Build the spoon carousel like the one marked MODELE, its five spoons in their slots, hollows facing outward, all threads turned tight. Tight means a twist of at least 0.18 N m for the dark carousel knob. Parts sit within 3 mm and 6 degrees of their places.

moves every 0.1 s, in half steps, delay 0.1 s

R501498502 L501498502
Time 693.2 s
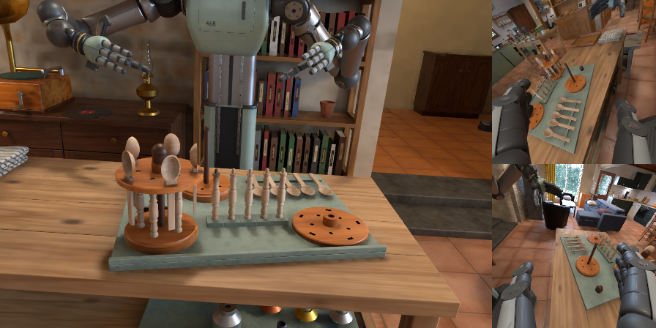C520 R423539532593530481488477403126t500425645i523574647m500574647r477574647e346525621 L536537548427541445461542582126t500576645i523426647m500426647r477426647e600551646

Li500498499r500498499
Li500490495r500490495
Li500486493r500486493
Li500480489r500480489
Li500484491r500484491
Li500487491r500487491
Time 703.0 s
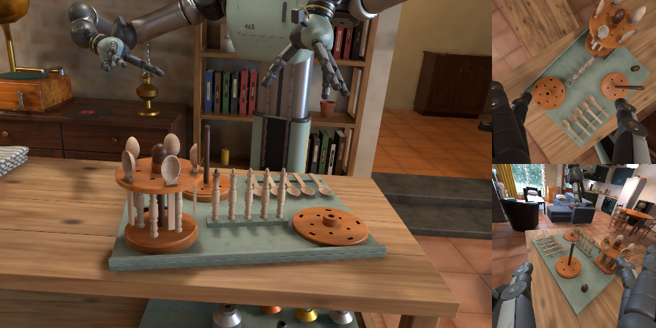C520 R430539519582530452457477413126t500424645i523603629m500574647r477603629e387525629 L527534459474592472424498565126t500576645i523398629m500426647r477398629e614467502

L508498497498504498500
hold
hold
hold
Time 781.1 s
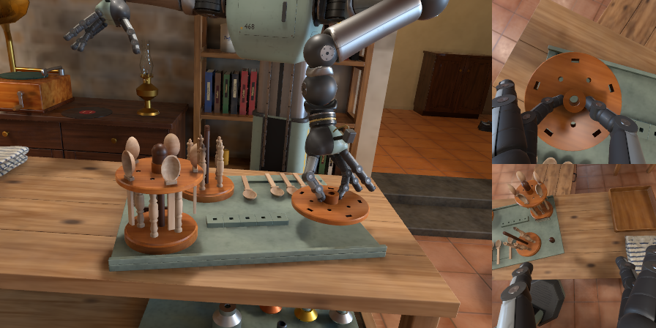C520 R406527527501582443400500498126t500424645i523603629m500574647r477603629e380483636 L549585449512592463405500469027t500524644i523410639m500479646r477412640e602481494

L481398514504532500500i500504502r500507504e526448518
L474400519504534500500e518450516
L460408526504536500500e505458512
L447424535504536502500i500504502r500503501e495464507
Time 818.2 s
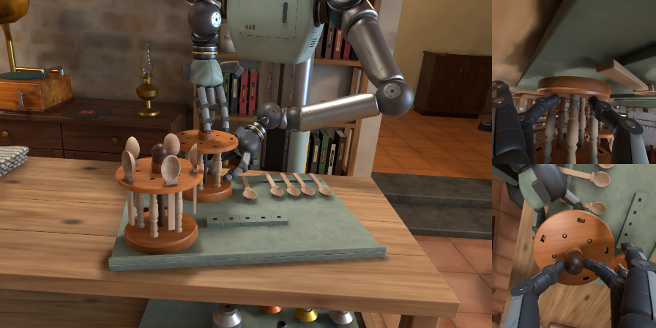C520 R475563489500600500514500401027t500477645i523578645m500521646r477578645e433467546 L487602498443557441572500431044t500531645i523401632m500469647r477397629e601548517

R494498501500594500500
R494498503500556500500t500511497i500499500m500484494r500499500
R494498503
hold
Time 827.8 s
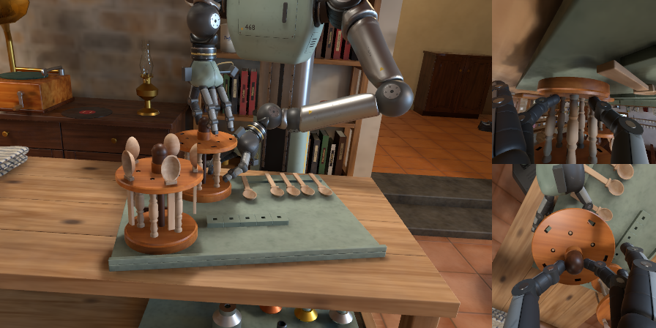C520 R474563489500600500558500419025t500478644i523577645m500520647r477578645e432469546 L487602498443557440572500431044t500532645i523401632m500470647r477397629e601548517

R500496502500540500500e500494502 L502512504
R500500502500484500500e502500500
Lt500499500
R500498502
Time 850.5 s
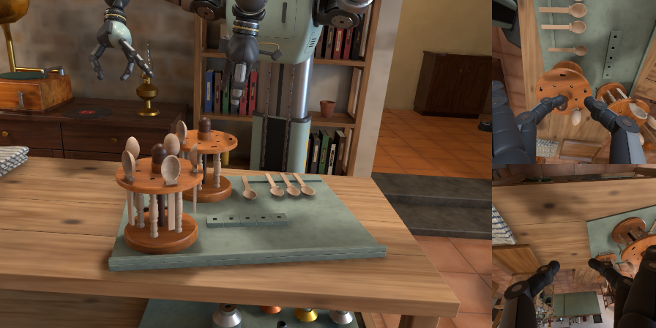C520 R406545527501591458600499501044t500468644i523603629m500530647r477603629e381471628 L502548487489599502492501400030t500525644i523399631m500478646r477400632e578447500

L587538522506572495500t500500501i500497497e554524493
L568562515506574495500i500497498e532544481
L545582512506570497500i500496496e511560473
L529592509506566499500i500497497e497572470
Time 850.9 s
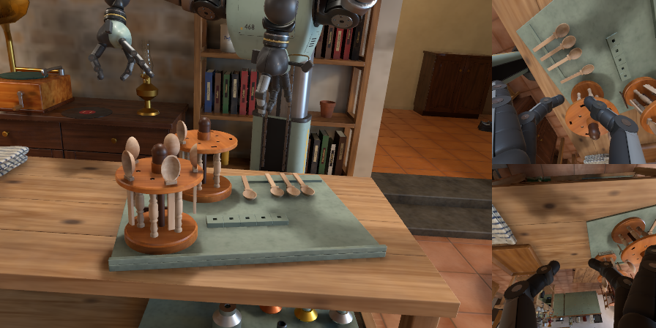C520 R406545527501591458600499501044t500468644i523603629m500530647r477603629e381471628 L516558491493599509447504415031t500525645i523399631m500477646r477398629e586456497

L519594506506562499500i500499499e487574471
L515592505506560501500e478570476
L513594507506558501500e474570478
L511590507506554501500e472568483
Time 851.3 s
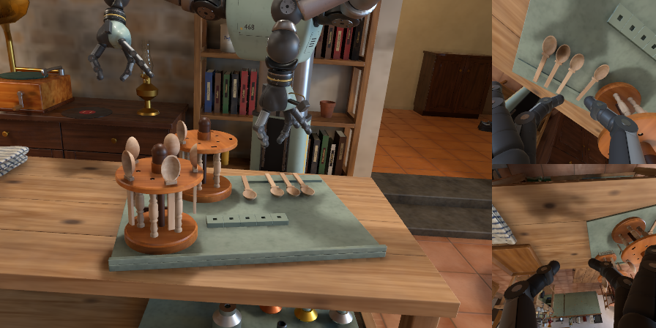C520 R406545527501591458600499501044t500468644i523603629m500530647r477603629e381471628 L520582492499599516412507454031t500525645i523398629m500477646r477397629e583471491

L511586505504550502500e473566487
L508572503502540502500e471554493
L506556501502524500500
L504534502500510500500
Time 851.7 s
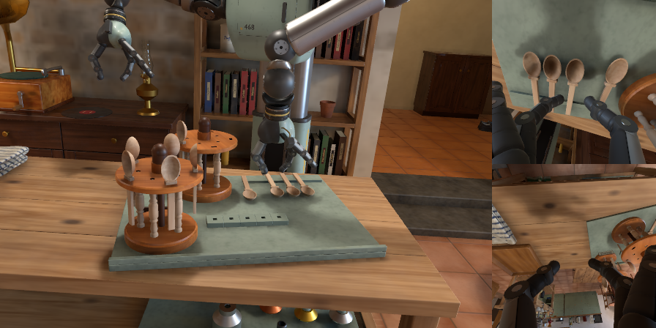C520 R406545527501591458600499501044t500468644i523603629m500530647r477603629e381472628 L522599493504598519402507482031t500525645i523398629m500477646r477397629e577483489

L500512502
hold
hold
hold
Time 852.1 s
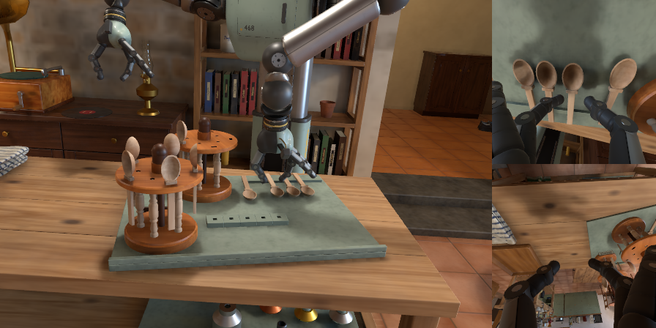C520 R406545527501591458600499501044t500468644i523603629m500530647r477603629e381472628 L521601493504598518402507483031t500525645i523398629m500477646r477397629e577484489

L506510499
L510520499500498500500
L508522501
L502516502
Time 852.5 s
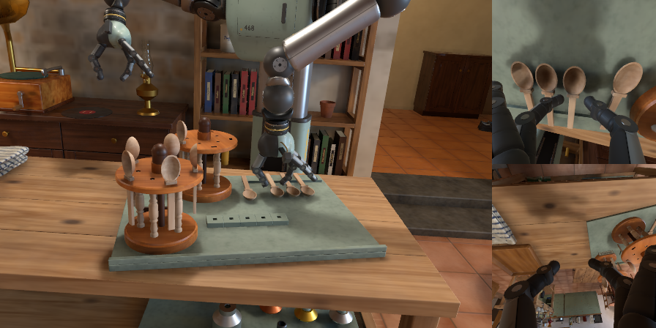C520 R406545527501591458600499501044t500468644i523603629m500530647r477603629e381472628 L522604493504598519402507482031t500525645i523398629m500477646r477397629e577486489

L500512500
L498508500
L496502500
L494498501
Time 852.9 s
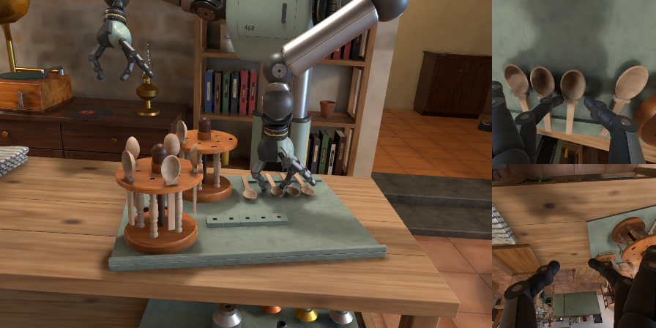C520 R406545527501591458600499501044t500468644i523603629m500530647r477603629e381472628 L522606492504598519402507482031t500525645i523398629m500477646r477397629e575488489

L492498501
L494500501
L498498500
hold
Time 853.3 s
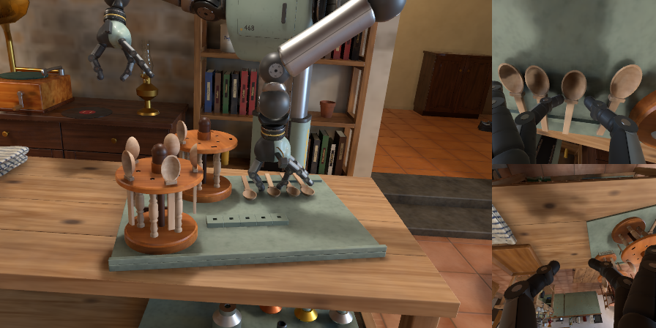C520 R406545527501591458600499501044t500468644i523603629m500530647r477603629e381472628 L520606492504598519402507482031t500525645i523398629m500477646r477397629e574488489

L504494502
L506492501
L506490501
L504492502
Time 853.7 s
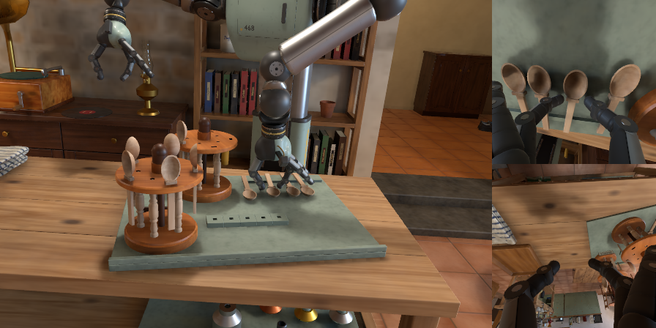C520 R406545527501591458600499501044t500468644i523603629m500530647r477603629e381472628 L521605492504598518402507482031t500525645i523398629m500477646r477397629e575487489

hold
L502498502
hold
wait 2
L502498502500508500500
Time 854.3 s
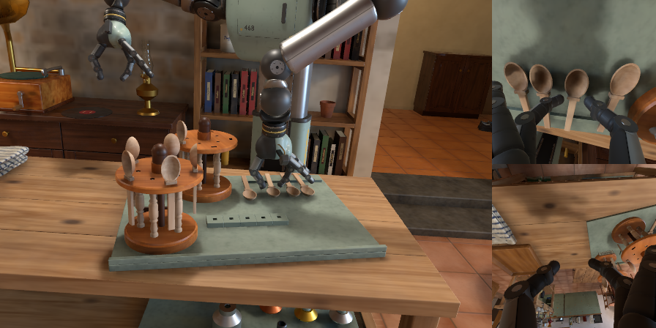C520 R406545527501591458600499501044t500468644i523603629m500530647r477603629e381472628 L521605492504598519402507483031t500525645i523398629m500477646r477397629e575487489

L502500504500516500500
L500504504498512500500
L500508502
L502510502
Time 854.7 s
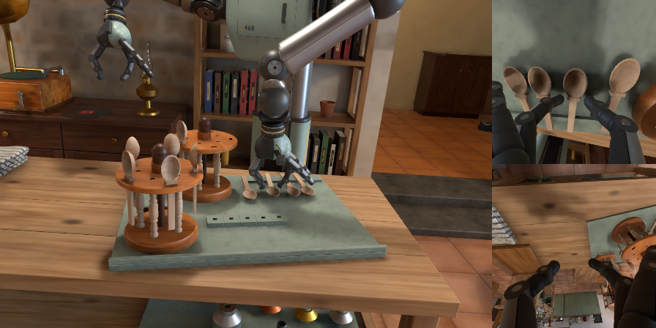C520 R406545527501591458600499501044t500468644i523603629m500530647r477603629e381472628 L521606493505598517401507489031t500525645i523398629m500477646r477397629e574487489

L502510500
L502510502
L502498502
hold
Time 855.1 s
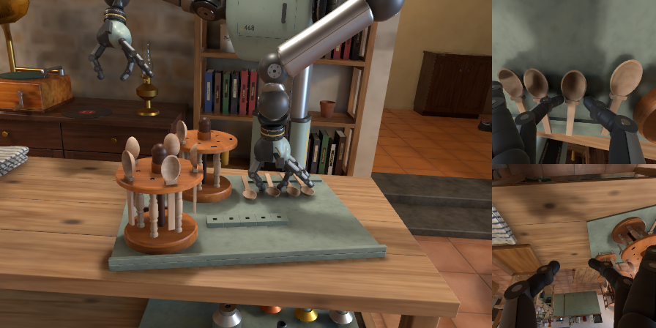C520 R406545527501591458600499501044t500468644i523603629m500530647r477603629e381472628 L520607493505598517401507489030t500525645i523398629m500477646r477397629e573488489

Lt500501500
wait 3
Lt500499500
Lt500496500m500504500
Lt500495500
